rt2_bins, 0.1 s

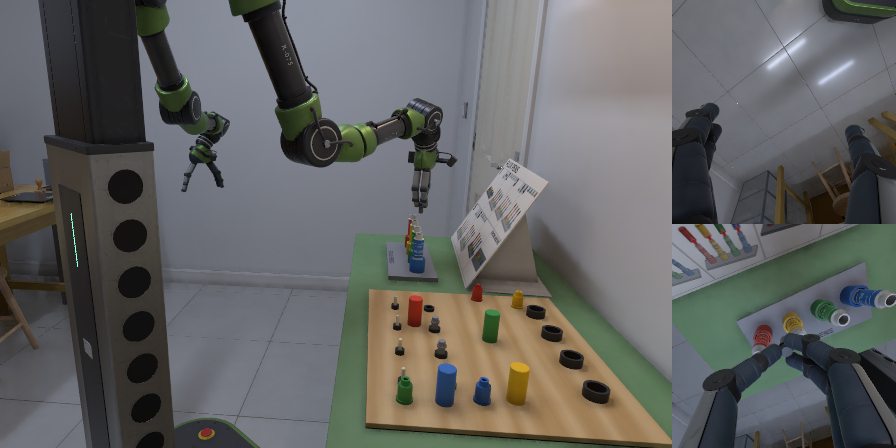R 616 -264 161, -7 -3 -100, -93 -37 7, 2, tips 0 -11 145, 12 8 146, -12 8 146. L 442 593 98, 0 0 -100, -100 0 0, 126, tips 0 75 145, 12 -74 147, -12 -74 147. Base. Camera -451 -983 433, 69 68 -26, 70 -71 2

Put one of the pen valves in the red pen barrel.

0 132 133 124 128 128 128 255 128 128 128 128 128 128 128 128 128 128 128 128 128 128 128 0 128 128 128 128 128 128 128 128 128 128 128 128
